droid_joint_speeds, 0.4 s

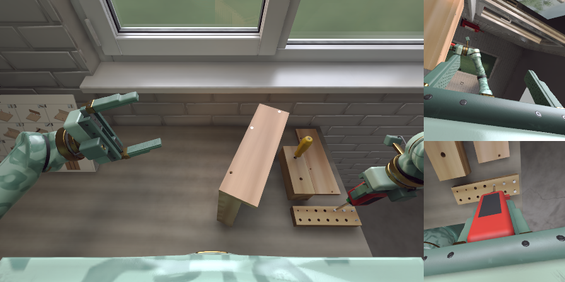R joints 92 87 -121 123 91 -74 -121, 290 -409 194, 0 0 -100, 4 -100 0, 42. L joints -1 48 -12 124 148 -49 32, 360 133 405, 25 -96 12, 14 16 98, 110. Torso joints 437. Base. Head 0 55. Camera 108 0 703, 57 0 -82, 0 -100 0

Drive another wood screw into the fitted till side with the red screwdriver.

[-0.02, -0.03, -0.01, -0.02, -0.03, 0.04, 0.00, 0.71, 0.00, 0.00, 0.00, 0.00, 0.00, 0.00, 0.00, 0.00, 0.000, 0.000, 0.000, 0.000, 0.00, 0.00]
